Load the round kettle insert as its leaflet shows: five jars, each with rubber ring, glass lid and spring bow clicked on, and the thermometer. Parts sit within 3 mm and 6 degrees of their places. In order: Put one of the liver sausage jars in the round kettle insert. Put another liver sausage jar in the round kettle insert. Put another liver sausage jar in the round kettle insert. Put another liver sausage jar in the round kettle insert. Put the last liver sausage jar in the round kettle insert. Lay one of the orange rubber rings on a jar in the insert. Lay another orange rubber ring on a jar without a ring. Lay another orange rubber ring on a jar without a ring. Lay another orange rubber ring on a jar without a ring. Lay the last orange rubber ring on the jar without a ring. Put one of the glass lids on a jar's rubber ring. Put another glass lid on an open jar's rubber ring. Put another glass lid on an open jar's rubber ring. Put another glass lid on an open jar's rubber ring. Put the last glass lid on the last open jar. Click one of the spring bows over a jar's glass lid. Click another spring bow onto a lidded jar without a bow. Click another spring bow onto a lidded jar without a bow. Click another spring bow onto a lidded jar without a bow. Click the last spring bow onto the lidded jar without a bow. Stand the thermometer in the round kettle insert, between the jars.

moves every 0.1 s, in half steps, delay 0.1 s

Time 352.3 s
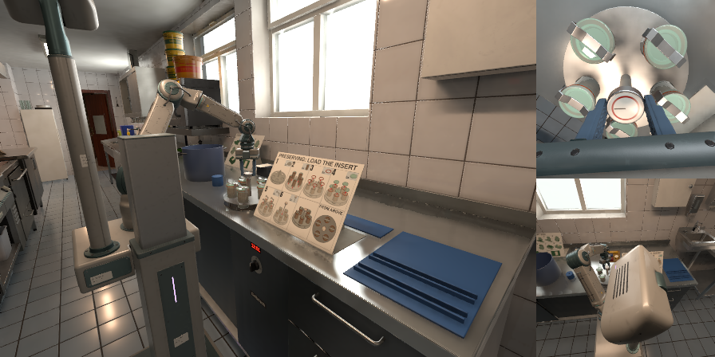C514 R474571550500600499599500489047e399476523

hold
R500500500
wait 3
R500500500500500500514
hold
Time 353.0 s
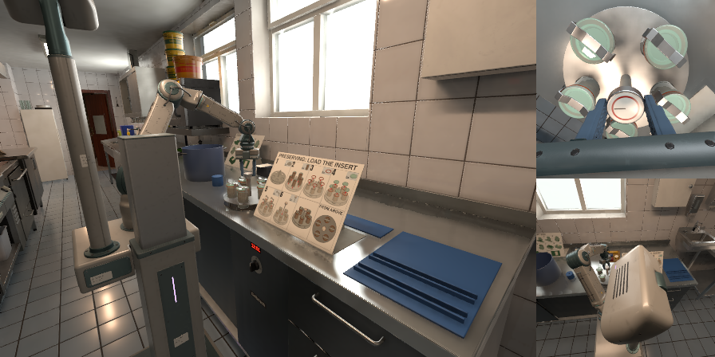C514 R474571550500600499599500489047e399476523

hold
R500500500
R500496500
R500484500
R499464497497502501500
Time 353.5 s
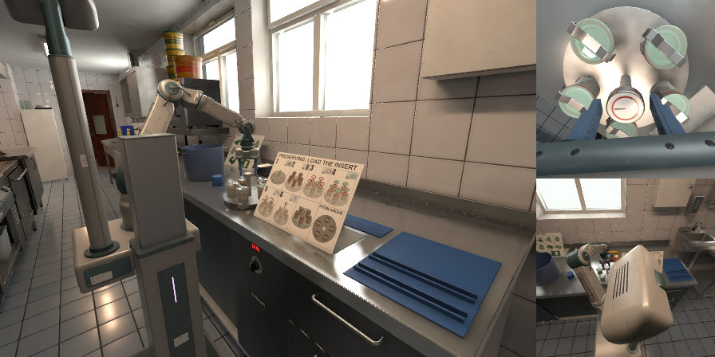C514 R474571550500600499599500489061e399476522

R496436491
R489416475493502500540
R479408444483504502540
R470418425480504502540
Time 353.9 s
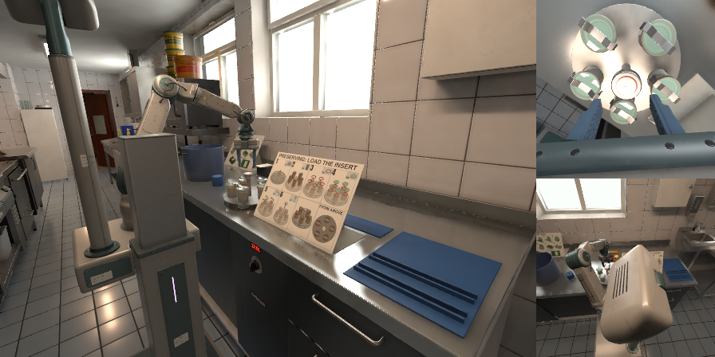C514 R473557546500600495599500487076e396472518

R467438430495502501519e467460430
R470460448510498499500e474458418
R481480473517496498500e485468426
R491494492514496499500e496482451
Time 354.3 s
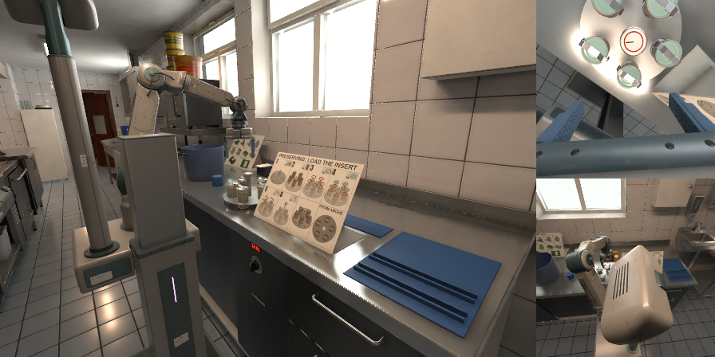C514 R467545533500600495599500487110e390464504

R497500501509498501500e499492478
R499500502
hold
hold
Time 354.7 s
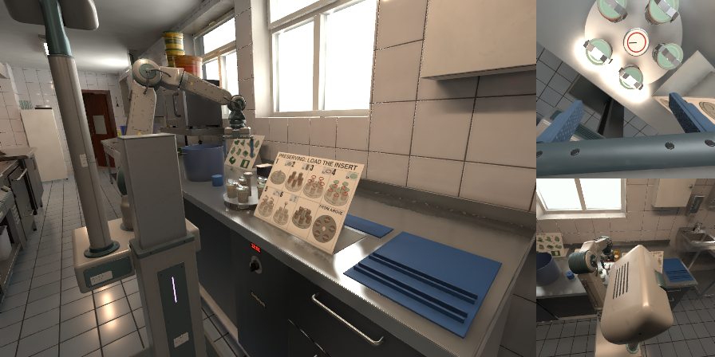C514 R466545533500600500599500488110e389462497

hold
hold
hold
hold
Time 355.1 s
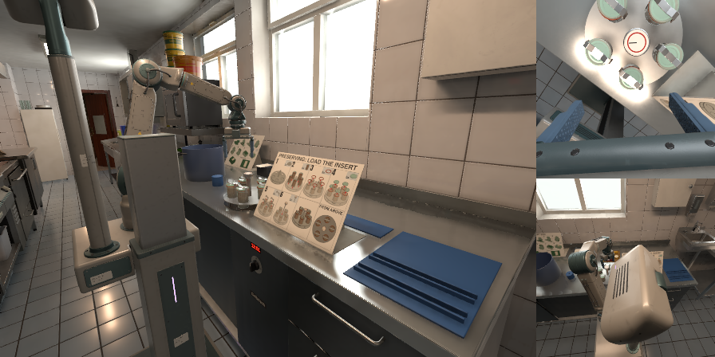C514 R466545533500600500599500488110e389462497

hold
hold
hold
hold
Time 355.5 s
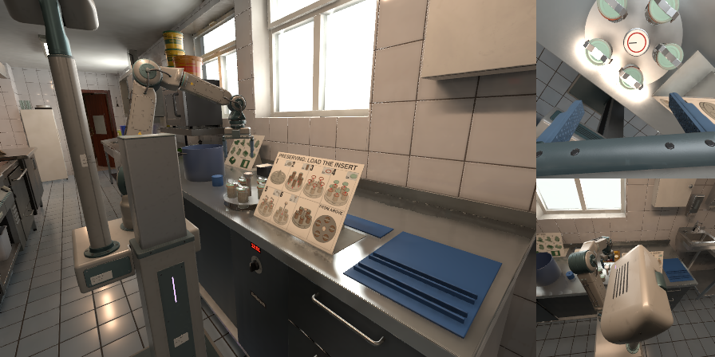C514 R466545533500600500599500488110e389462497

done
